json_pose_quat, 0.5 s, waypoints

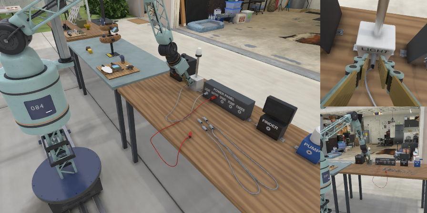R 287 910 68, 1 57 -82, 100 -1 0, 26. Base. Camera 1209 23 742, -67 47 -57, 57 82 0
{"arm": {"position": [0.287, 0.910, 0.068], "rotation": [0.210, -0.678, -0.671, -0.212], "gripper": 0.026}, "base": [0.000, 0.000, 0.000]}

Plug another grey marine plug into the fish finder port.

{"arm": {"position": [0.372, 0.797, 0.115], "rotation": [0.239, -0.593, -0.745, -0.190]}}
